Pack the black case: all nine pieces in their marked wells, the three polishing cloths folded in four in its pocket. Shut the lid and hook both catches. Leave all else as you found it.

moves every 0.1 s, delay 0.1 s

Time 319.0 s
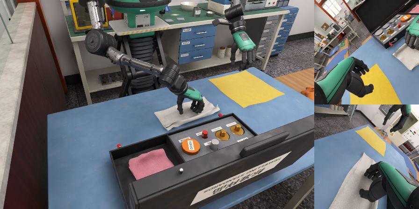C537 R533632415500600500589500546042t515519624i521575625m504575625r487576622l472578610e444575448 L588601454501600499462501593040t514480624i521425626m504426625r488426622l472424609e600540559

R499503500
Rm500501500
hold
Ri499500500
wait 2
Rt500499501
R500504500
hold
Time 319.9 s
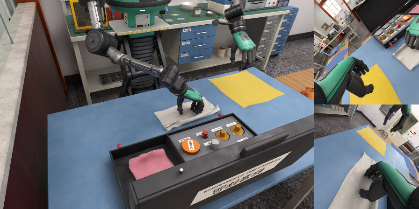C537 R533632415501600500589499546042t515519624i521576625m504575625r487576622l472578610e445575448 L588601454501600499462501593040t514480624i521425626m504426625r488426622l472424609e600540559

R499505500
Rm500501501
hold
Rt499498500i501499500
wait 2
Rt499500500m500500501r500499500l501501500
R499505500501500500500t499501500i500499500m500499500l501499500
R499506500501500499500l500501500
Rt500504499i500498500m500499500r500494500l500495500
R498505500501500499500t500511498i500495499m500497499l500493500
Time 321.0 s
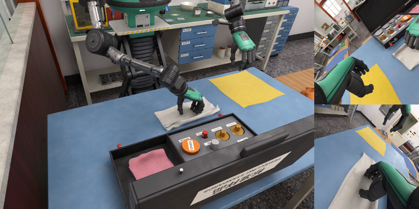C537 R533632415501600500589499546041t516518625i521574625m504574625r487575622l473578610e445575448 L588601454501600499462501593040t514480624i521425626m504426625r488426622l472424609e600540559

Rt501520495i499490498m500495498
R499505501502500498500t502526493i499487497m500493498r500497500
Rt502524492i499487497m500492498r500497500l500497500
R499504500501500499500t501513496m500494500r500496500l500496500
R499503500501500499500t500503500m500496500r500495500l500495500
